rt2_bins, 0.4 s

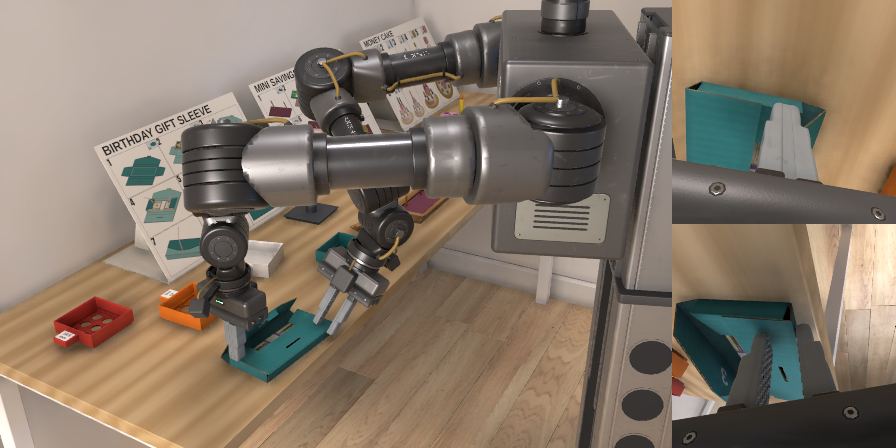R 396 50 28, 47 22 -86, -84 40 -36, 21. L 524 156 29, 1 -1 -100, 90 -44 1, 0. Base. Camera 147 1102 736, 19 -88 -43, -98 -19 -4

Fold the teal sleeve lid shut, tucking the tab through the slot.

0 128 128 128 128 128 128 209 129 130 128 128 129 129 255 128 128 128
